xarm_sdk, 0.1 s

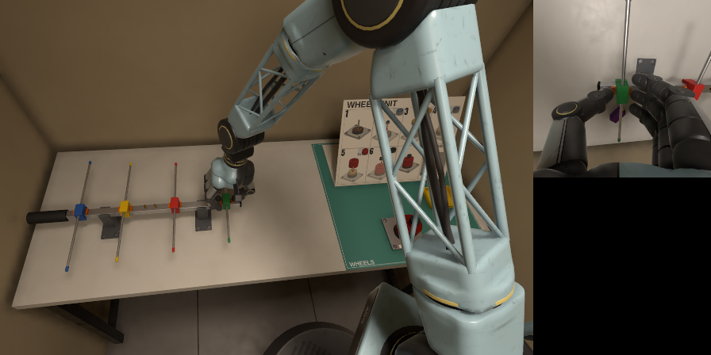R 608 -228 108, 11 8 -99, 79 60 13, 29, tips 0 -27 176, 30 24 178, 0 25 178, -30 24 178. Base. Camera 314 187 929, 23 -53 -81, -87 -49 8
arm.set_servo_cartesian([608.1, -228.1, 107.6, 172.3, 0.0, 127.3])
arm.set_gripper_position(163)
arm.move_thumb(0.0, -27.4, 175.8)
arm.move_index(30.3, 24.2, 178.1)
arm.move_middle(0.0, 25.1, 177.8)
arm.move_ring(-30.3, 24.3, 178.0)
base.move(0.0, 0.0, 0.0)

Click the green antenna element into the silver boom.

arm.set_servo_cartesian([608.9, -227.5, 112.5, 172.3, 0.0, 127.3])
arm.set_gripper_position(156)
arm.move_thumb(0.0, -27.2, 175.9)
arm.move_index(30.3, 24.2, 178.2)
arm.move_middle(0.0, 24.3, 178.0)
arm.move_ring(-30.3, 24.4, 178.2)
base.move(-0.1, 0.0, 0.0)
